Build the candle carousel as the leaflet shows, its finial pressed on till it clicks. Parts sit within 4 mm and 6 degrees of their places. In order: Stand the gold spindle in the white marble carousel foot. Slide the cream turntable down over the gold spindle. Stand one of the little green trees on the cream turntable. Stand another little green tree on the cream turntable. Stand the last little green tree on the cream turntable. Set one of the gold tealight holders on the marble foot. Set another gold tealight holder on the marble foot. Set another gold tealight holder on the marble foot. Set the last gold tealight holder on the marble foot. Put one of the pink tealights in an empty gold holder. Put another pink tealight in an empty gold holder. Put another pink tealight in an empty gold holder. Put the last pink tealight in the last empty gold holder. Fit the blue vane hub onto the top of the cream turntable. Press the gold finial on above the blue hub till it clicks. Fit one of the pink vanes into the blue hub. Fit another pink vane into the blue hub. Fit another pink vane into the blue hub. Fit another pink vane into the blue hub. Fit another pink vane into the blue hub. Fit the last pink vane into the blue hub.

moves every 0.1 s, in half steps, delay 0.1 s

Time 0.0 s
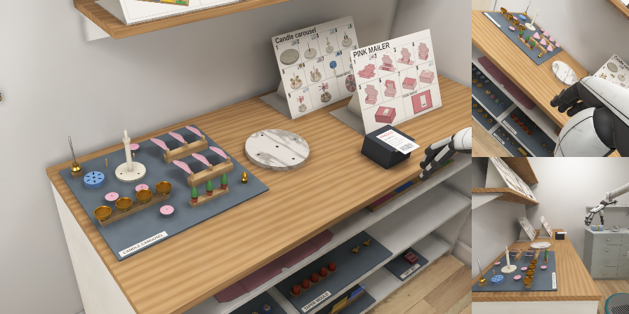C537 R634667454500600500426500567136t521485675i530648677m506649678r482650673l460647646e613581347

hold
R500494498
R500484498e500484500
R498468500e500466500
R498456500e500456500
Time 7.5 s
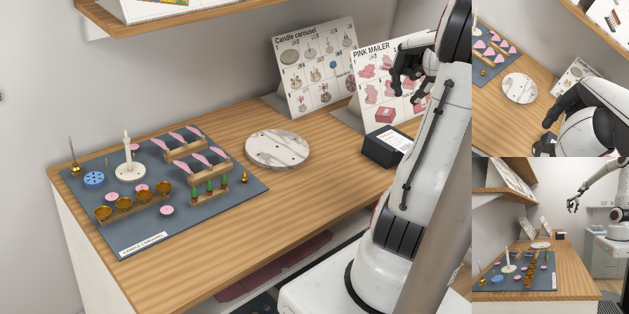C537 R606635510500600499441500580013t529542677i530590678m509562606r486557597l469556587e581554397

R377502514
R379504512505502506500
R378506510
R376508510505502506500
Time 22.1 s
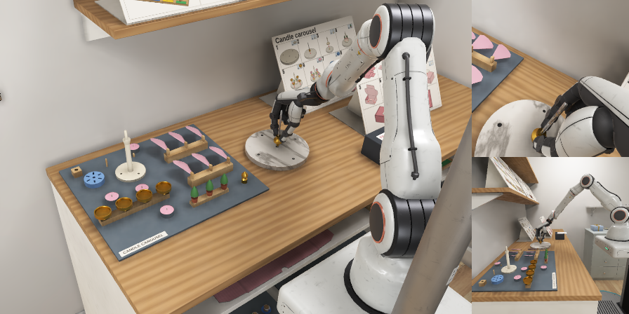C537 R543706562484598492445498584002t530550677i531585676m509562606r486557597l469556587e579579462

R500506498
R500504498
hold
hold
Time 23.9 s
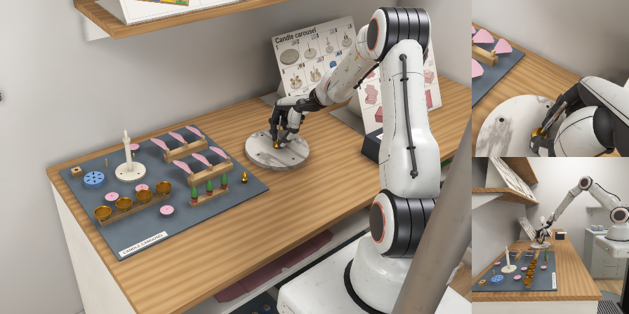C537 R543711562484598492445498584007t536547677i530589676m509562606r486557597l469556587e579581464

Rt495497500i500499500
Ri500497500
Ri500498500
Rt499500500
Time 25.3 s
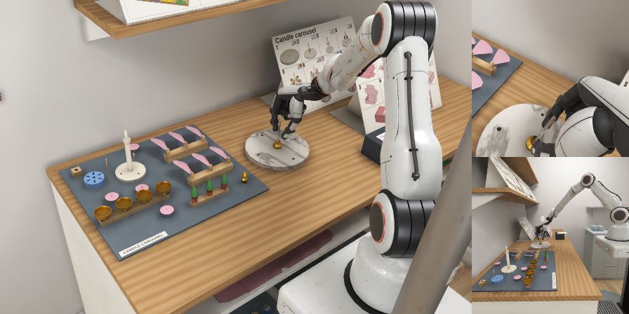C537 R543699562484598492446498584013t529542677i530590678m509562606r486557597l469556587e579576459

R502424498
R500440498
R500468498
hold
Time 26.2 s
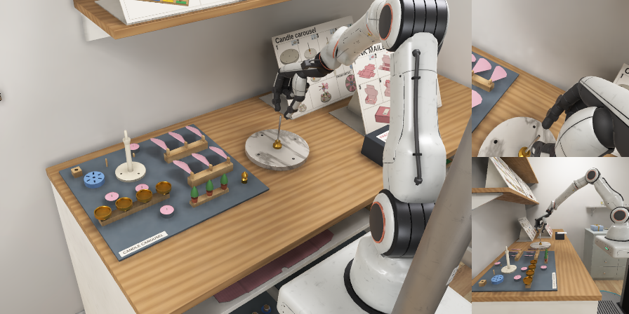C537 R543682562484598492445498584013t529541677i530590678m509562606r486557597l469556587e580570452

Rt495467503i502535504m498514544r500500499
Rt494457500i503549499m499554565r500500498l500500499
Rt494457495m501581551r500500497l501500498
Ri502522495m502559524
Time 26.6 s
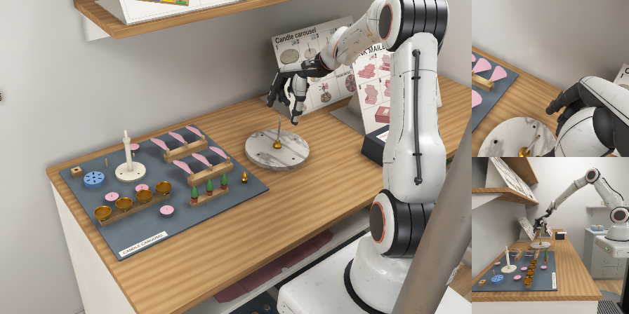C537 R543682562484598492445498584108t523497679i533640680m507613675r486557595l469556586e580570452

Rm502532502
Rm501514500
hold
hold
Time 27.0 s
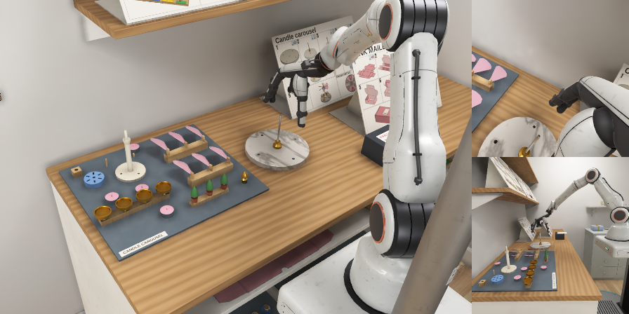C537 R543682562484598492445498584136t521485675i534648677m509649678r486557594l470556585e580570452

Rm500501500
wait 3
R481490494t500510502i500495501m500494500
R459482492500502500500t500516502i500489501m500489500
R437476488502504498500t500515501i500489500m500488500
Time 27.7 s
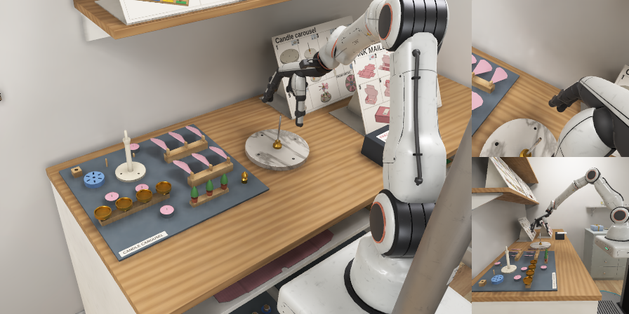C537 R539681561484598491446498584127t521494677i533641679m509643678r486557594l470556585e578570451

R422474487504504498500t500510500m500488500
R408472485506506499500t500509499i500493499m500488500
R398472480506510499500t500511500i500489500m500488500
R393472476506510497500t500512500i500488500m500488500
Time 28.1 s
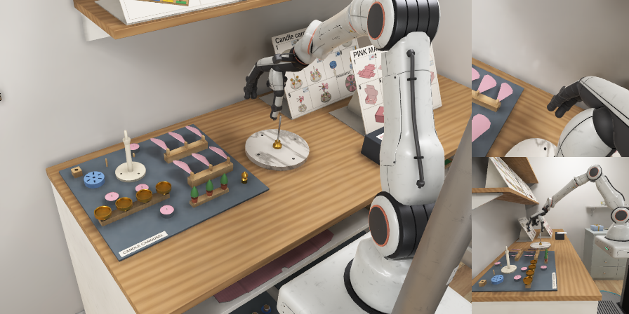C537 R523676560484599494450497586103t521506677i533631678m509629678r486557594l470556585e573568447

R391472472508510497500t500511500i500488500m500488500
R395474472508512497500t500509500i500488500m500488500
R401476469506512499500t500509500i500488500m500488500
R407480469506510499500t500509500i500488500m500488500
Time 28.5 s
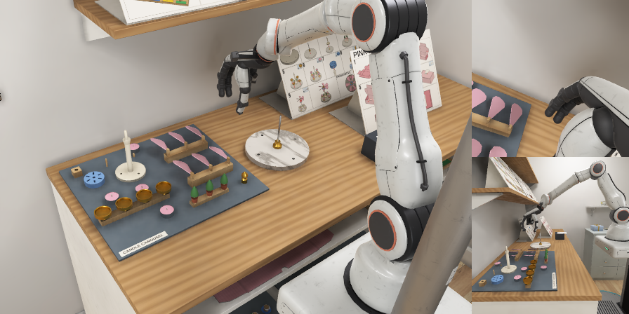C537 R497670554487599501458494591071t521521677i533613678m509612678r486557594l470556585e563566440

R415482468506508497500t500509500i500488500m500488500
R414482466506510497500t500509500i500488500m500488500
R412484462506510499500t500509500i500488500m500488500
R410486461506510499500t500510500i500495500m500494500
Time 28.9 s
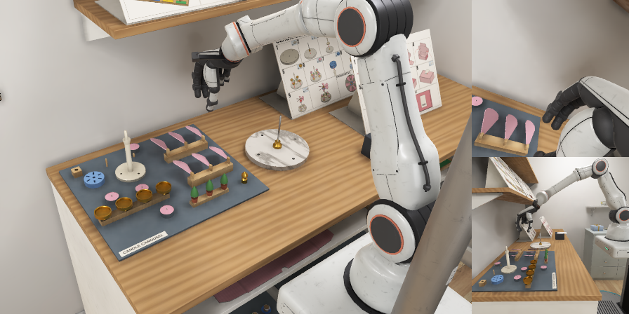C537 R477667547489599505465491593044t521532677i533598678m509596678r486557594l470556585e556566437

R403488455506512497500t500509500i500495500m500496500
R403490449506512495500t500502499m500497499r500500499
R398492446508512495500t500501500i500498500m500499500
R400498443508512497500t500502500i500499500m500499500
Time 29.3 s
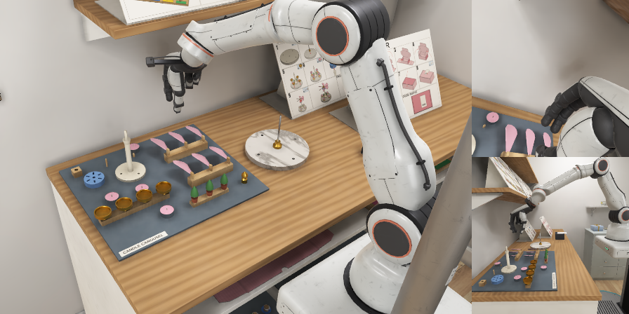C537 R456665537492599511473488595033t521538676i533593678m509592678r486557594l470556585e545569434

R402506441508512497500t501509499i500497499m500497499r499500497l500500498
R408514443506512495500t500501500i500499500m500500499r499500500l500499500
R419524452504508498500t500499500m500501500r500500501l500500501
R434532462504506498500l500500501
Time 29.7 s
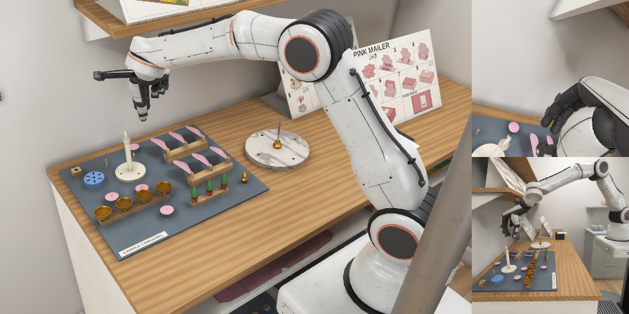C537 R435668526496599515481484597028t521542676i533592678m509591677r486557593l470555584e532576432

R452534477
R467532489
R488520497
hold
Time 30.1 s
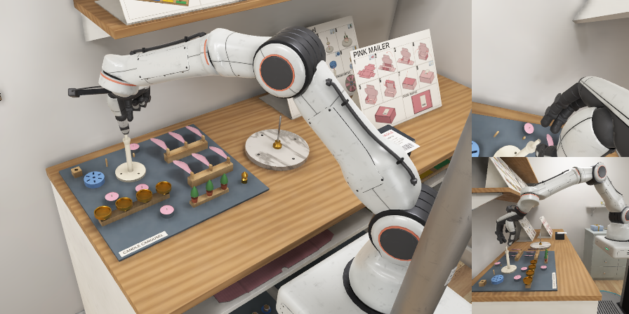C537 R427675523498599516482484597030t521541676i533592678m509592678r486557594l469555585e525582432

R502496500
hold
R504500500
R504518502498500500500
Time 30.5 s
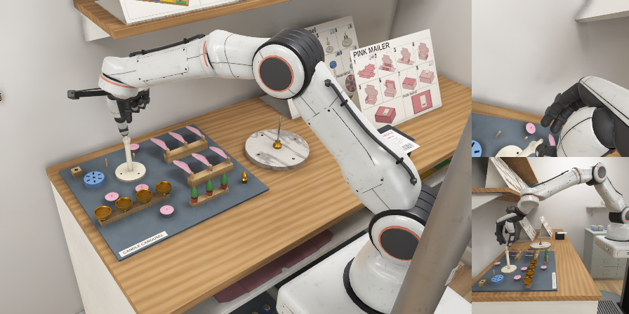C537 R427675523497599516482484597030t521541676i533592678m509592678r486557594l469555585e525583432

R504540502494500501500
R502564504492500501500
R502574502492500501500
R502574502492500499500
